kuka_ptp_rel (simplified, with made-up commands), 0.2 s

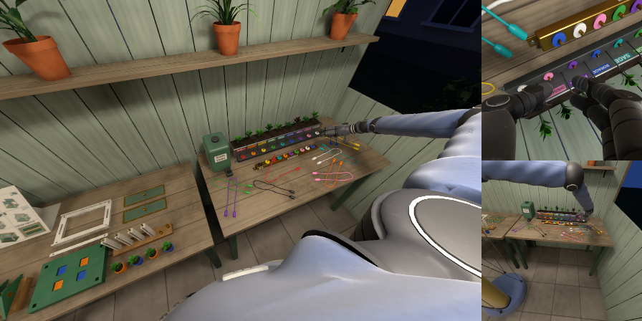R joints 78 81 -122 61 0 34 31, 721 -957 987, 70 23 -68, 17 87 46, 26, tips 0 -24 177, 15 24 178, -15 23 178. Torso joints 922. Base. Camera 126 -44 1736, 61 -26 -75, -40 -92 -1

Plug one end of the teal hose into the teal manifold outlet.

PTP_REL {A1 -6.11, A2 -1.35, A3 1.23, A4 -3.56, A5 9.63, A6 -0.75, A7 0.41}
GRIP(25.8)
